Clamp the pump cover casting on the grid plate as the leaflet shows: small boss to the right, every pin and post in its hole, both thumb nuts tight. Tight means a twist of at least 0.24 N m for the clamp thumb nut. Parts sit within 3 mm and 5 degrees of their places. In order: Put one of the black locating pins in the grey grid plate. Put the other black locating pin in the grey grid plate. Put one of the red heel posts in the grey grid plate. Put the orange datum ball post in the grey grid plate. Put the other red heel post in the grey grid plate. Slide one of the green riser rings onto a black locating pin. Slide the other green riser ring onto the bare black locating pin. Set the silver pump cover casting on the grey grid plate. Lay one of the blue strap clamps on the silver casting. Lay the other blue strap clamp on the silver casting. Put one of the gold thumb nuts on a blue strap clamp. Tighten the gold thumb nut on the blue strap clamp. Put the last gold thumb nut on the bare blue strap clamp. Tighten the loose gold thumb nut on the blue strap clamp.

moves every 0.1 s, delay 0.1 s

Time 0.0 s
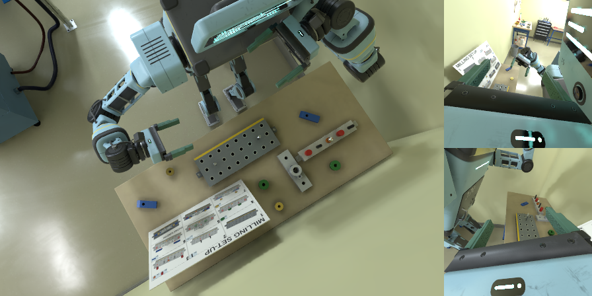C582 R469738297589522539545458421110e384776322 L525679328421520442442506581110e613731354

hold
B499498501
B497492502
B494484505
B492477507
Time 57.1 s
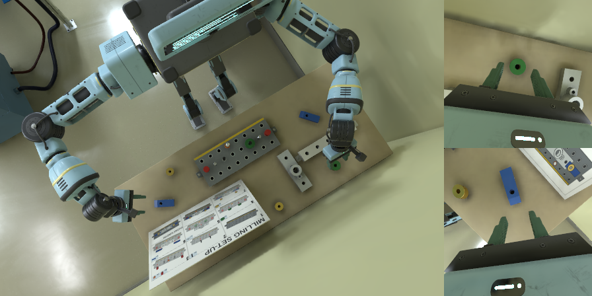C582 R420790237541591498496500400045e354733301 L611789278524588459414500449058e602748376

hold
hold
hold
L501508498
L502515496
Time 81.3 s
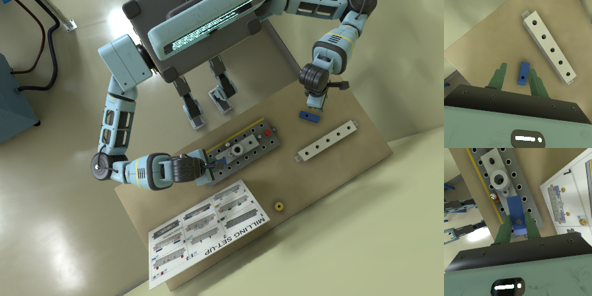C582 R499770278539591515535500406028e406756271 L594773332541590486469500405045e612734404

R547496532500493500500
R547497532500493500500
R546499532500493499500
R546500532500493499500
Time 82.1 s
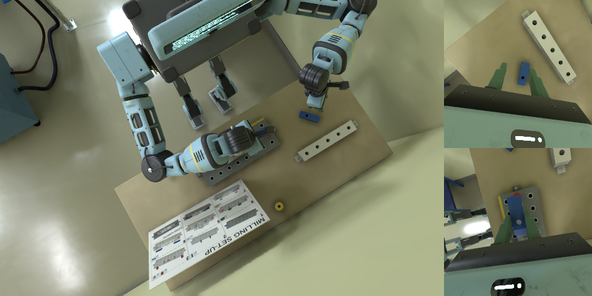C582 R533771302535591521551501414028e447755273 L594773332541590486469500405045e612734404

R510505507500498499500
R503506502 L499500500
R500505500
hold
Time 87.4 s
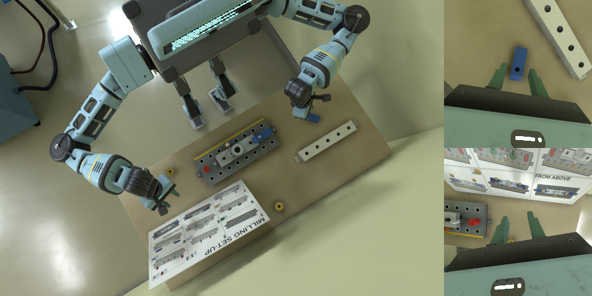C582 R451769240528592472431500428039e370744286 L585790327541590486469500405045e610743395

R491501493499504500500
R496501498
hold
R500500500
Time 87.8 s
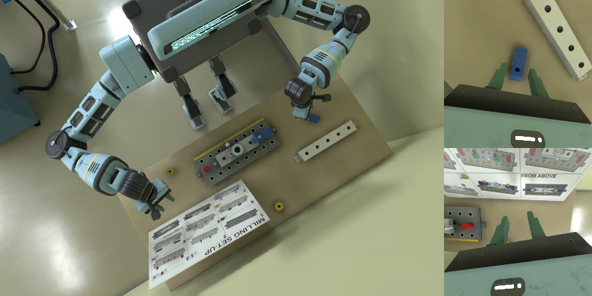C582 R448769238527592471428499430039e368743287 L585790327541590486469500405045e610743395

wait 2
L501507499500499500500
L503514497
L503514497500499500500
L503510499
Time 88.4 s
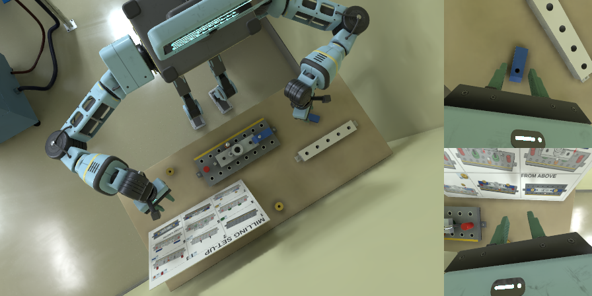C582 R448769238527592471428499430039e368743287 L586795326541590487470500405045e610745395

L502507500
L502506500
L501504499
hold
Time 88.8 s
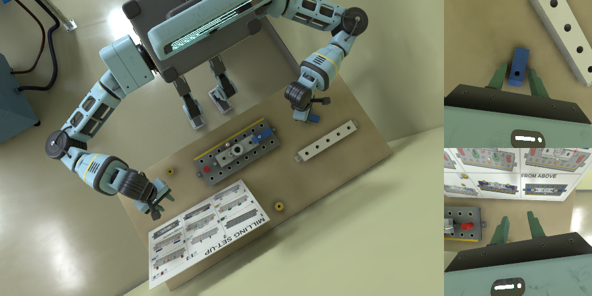C582 R448769238527592471428499430039e368743287 L587797326541590487470500405045e610746395

hold
hold
L500499500500500500460
L500500500500500500460
L500500500500500500460
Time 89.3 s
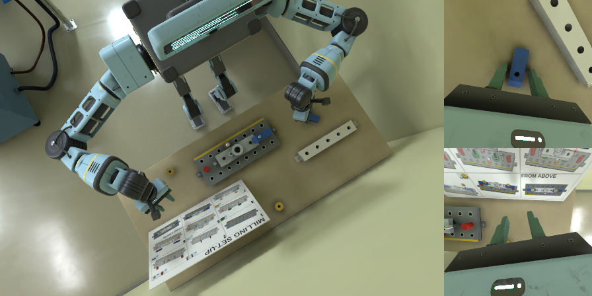C582 R448769238527592471428499430039e368743287 L587797326541590487470500405030e610746395

L500500500500500500469
hold
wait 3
L500492500e501493499
Re500497500 L498484499500501500500e502489498
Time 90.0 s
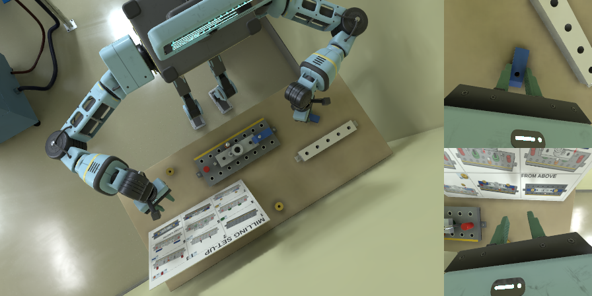C582 R448769238527592471428499430039e368744287 L587796326541590487470500405027e610745395

L491476495500506500500
L483473490500512500500
L477473486500516500500
L473478484500518500500
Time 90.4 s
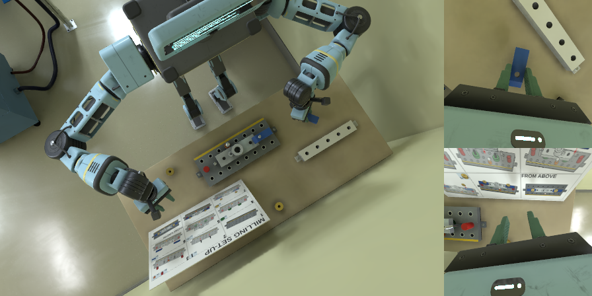C582 R448769238527592471428499430039e368743287 L580786322538590481456500410027e609740391

L472482483500519500500
L473485484500519499500
L473487485500519500500
L472488484500519500500e494492484
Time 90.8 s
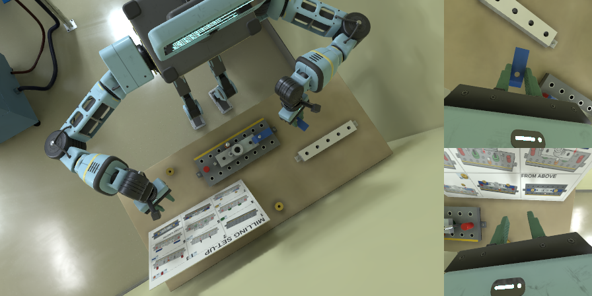C582 R448769238527592471428499430039e368743287 L568779315532590471432500427027e607737383

L472489484500519500500e493492483
L472491484500519500500e493494484
L472492484499518500500e493496485
L472492485499518500500
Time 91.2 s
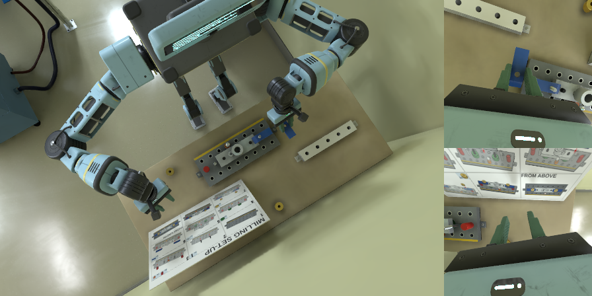C582 R448769238527592471428499430039e368743287 L555774307521590462412500452027e603735376

L472494486500519500500
L472494485500519500500
L472494485500519500500
L472495485500519501500
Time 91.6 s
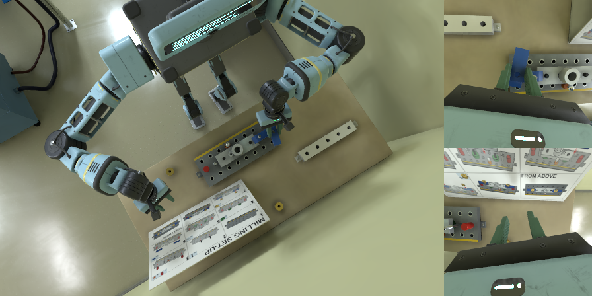C582 R448769238527592471428499430039e368743287 L542772300509591459402500479027e599734369

L472495485500519501500
L472496486499518500500
L472496486499518500500e488497485
L471497486500519500500e488497485
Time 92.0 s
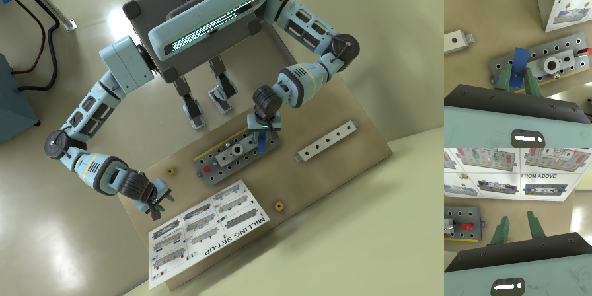C582 R448769238527592471428499430039e368743287 L530771294497590457400500507027e594734362

L472497486500519500500e487499485
L472498487500519500500e486501485
L472497487499519500500e485501485
L472498487499519501500e484501485
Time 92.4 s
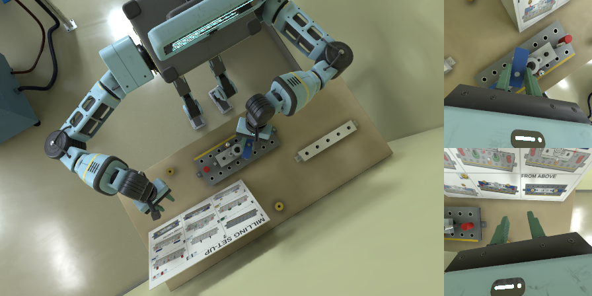C582 R448769238527592471428499430039e368743287 L518770288485590460406500535027e588733355

L472499486500519501500
L472499487500518500500
L472500487500518500500
L472500487499519500500
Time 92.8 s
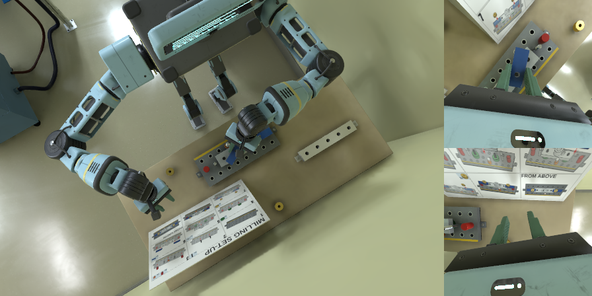C582 R448769238527592471428499430039e368743287 L506770282474591466420500560027e580734348

L473501487499519500500
L473501487500518500500
L475502488500517500500
L477503490499515501500
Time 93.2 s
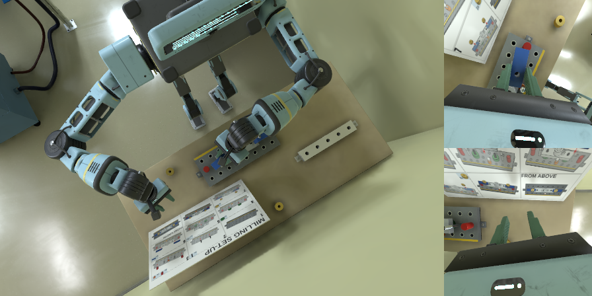C582 R448769238527592471428499430039e368743287 L494771277466591474439500579027e570735342

L482503493499512501500
L488503495500509500500
L494504497
L498505499500501500500
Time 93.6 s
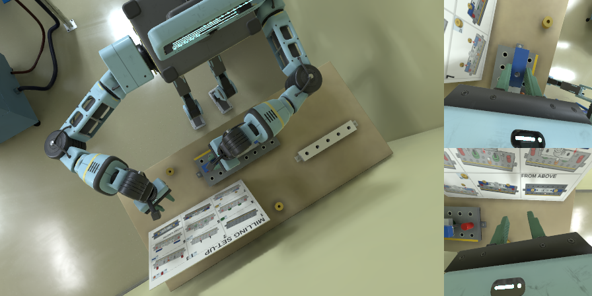C582 R448769238527592471428499430039e368743287 L490772275463590478447500585027e565737339

L500505500
hold
hold
R500500500 L500500500
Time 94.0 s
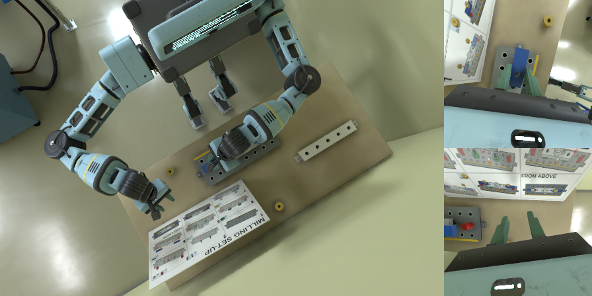C582 R448769238527592471428499430039e368743287 L490774275463590478447500585027e565738339

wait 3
L500503500
L500506500
L500508500499500500500
L500509500
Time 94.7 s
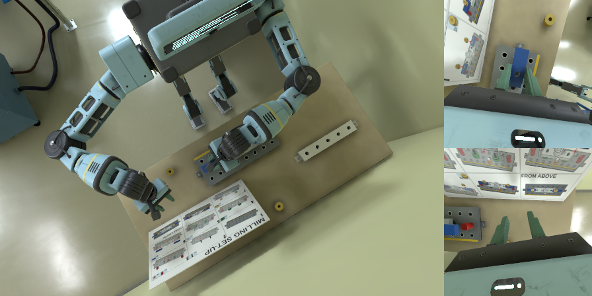C582 R448769238527592471428499430039e368743287 L490776274464590477447500585027e565739340

L500510501
L500510500
L500510500
L500510500
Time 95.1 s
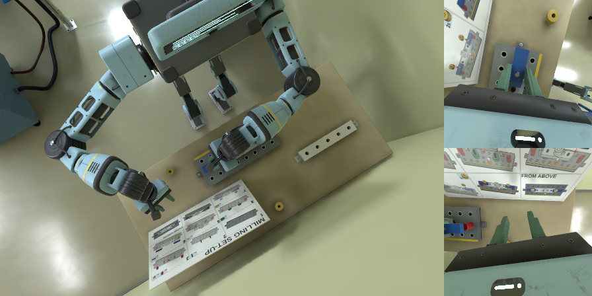C582 R448769238527592471428499430039e368743287 L490781275464590477447500585027e565742340

L500508500
L500505500
hold
hold
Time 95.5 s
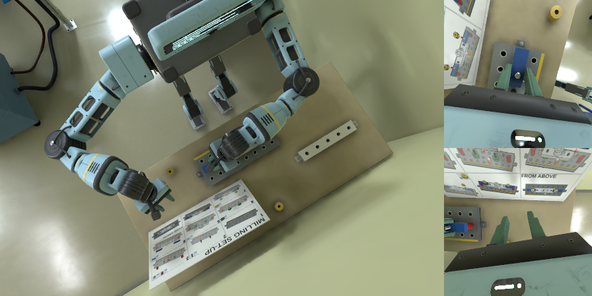C582 R448769238527592471428499430039e368743287 L490784275464590477447500585027e565743340

hold
L500500500500500500511
hold
hold
hold
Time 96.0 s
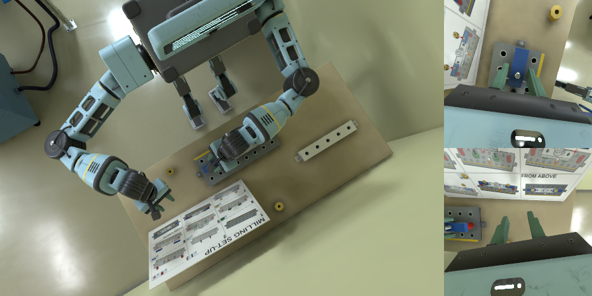C582 R448769238527592471428499430039e368743287 L490784275464590477447500585038e565743340

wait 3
Re499493500
Re497488501
R500499500e497488501
Re498489501
